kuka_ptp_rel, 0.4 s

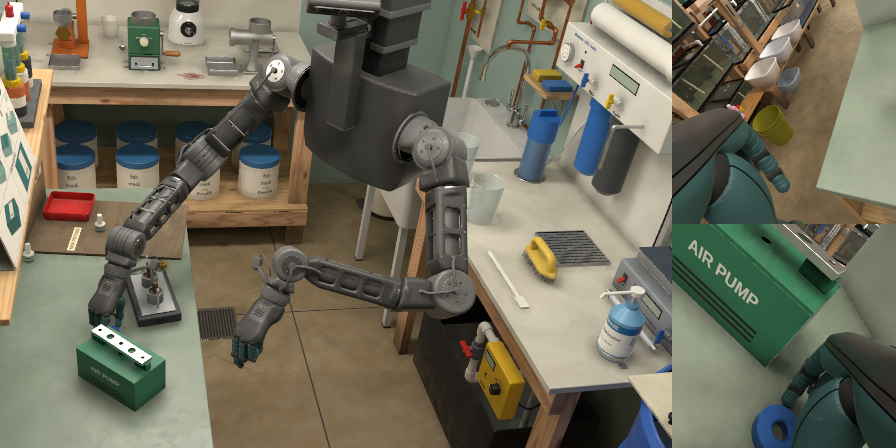R joints 29 27 -39 69 40 -44 -2, 618 -214 15, 0 0 -100, 92 40 0, 33, tips 15 14 124, 15 80 126, 6 44 73, -10 41 65. L joints 30 38 -43 110 18 -82 56, 553 201 188, 1 1 -100, -98 -18 -1, 16, tips 15 -25 124, 15 -69 126, 7 -43 74, -10 -40 66. Torso joints 630. Base. Camera 1422 1078 1342, -66 -52 -54, -68 73 12

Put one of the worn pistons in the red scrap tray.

R: PTP_REL {A1 -4.12, A2 7.32, A3 2.44, A4 15.76, A5 -1.26, A6 -7.24, A7 7.03}
R: GRIP(33.1)
R: SET_index({index_x -0.2, index_y -3.3, index_z 0.0})
R: SET_middle({middle_x 0.0, middle_y -0.2, middle_z 1.0})
R: SET_ring({ring_x 0.0, ring_y -0.4, ring_z 1.1})
L: PTP_REL {A1 -0.09, A2 -0.02, A3 -0.04, A4 0.03, A5 -0.06, A6 0.02, A7 0.07}
L: GRIP(15.4)
